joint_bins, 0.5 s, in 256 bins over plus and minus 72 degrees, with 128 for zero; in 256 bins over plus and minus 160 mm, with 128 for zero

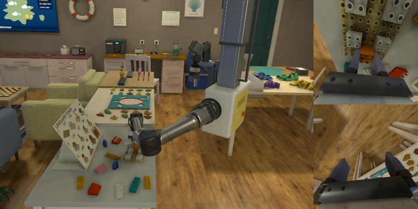R joints 107 74 -82 110 -77 111 -141, 420 -420 292, 0 0 -100, 0 100 0, 94. L joints 57 73 -66 121 78 -88 -16, 406 373 43, 0 0 -100, 88 47 0, 30. Torso joints 280. Base. Camera -439 1446 832, 51 -78 -36, -83 -56 2

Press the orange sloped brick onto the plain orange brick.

128 128 128 128 128 128 128 255 128 128 128 128 128 127 128 115 128 128 128 128
